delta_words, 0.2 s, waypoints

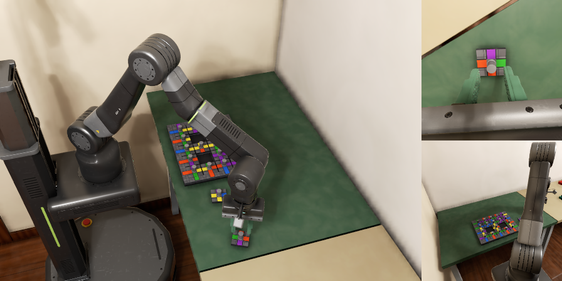R 89 1022 712, 0 100 0, -99 0 13, 34. Base. Camera 1079, 0 69 73, 100 0 0

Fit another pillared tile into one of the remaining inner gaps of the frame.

R down 24 near 2 close 6 B500500500
